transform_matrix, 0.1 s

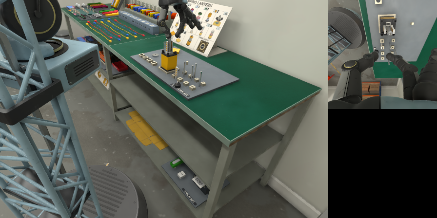R 551 -235 1017, -9 -10 -99, 77 -64 0, 20, tips 0 -23 176, 30 125 157, 0 21 178, -30 125 157. Camera -335 -523 1288, 75 27 -60, 36 -93 2
matrix: 0.635 0.768 -0.087 0.551 0.761 -0.640 -0.102 -0.235 -0.134 -0.001 -0.991 1.017; gripper: 0.020; thumb: 0.000 -0.023 0.176; index: 0.030 0.125 0.157; middle: 0.000 0.021 0.178; ring: -0.030 0.125 0.157

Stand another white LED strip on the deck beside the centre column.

matrix: 0.881 0.465 -0.091 0.540 0.463 -0.885 -0.036 -0.248 -0.097 -0.011 -0.995 0.993
